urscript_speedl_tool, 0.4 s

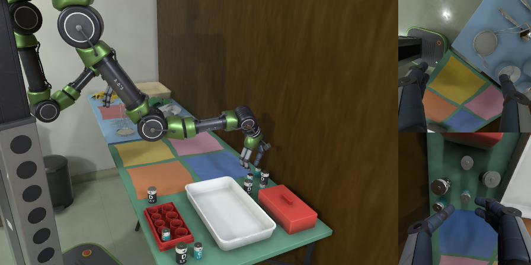R 236 627 1114, 0 100 0, -77 0 -63, 36, tips 0 -27 145, 12 27 147, -12 26 146. L -412 497 1520, 0 100 0, 52 0 85, 126, tips 0 75 145, 12 -74 147, -12 -74 147. Base. Camera 1523, 1 40 92, 100 -3 0

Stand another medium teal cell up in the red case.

speedl(in_tool([0.001, -0.001, 0.063, 0.00, 0.00, 0.00]), a=5) # right
rq_move(181) # right
set_thumb([0.000, 0.000, 0.000]) # right
set_index([0.000, 0.000, 0.000]) # right
set_middle([0.000, 0.000, 0.000]) # right
speedl(in_tool([0.000, 0.000, 0.000, 0.00, 0.00, 0.00]), a=5) # left
rq_move(0) # left
set_thumb([0.000, 0.000, 0.000]) # left
set_index([0.000, 0.000, 0.000]) # left
set_middle([0.000, 0.000, 0.000]) # left
set_base([0.000, 0.000, 0.000])
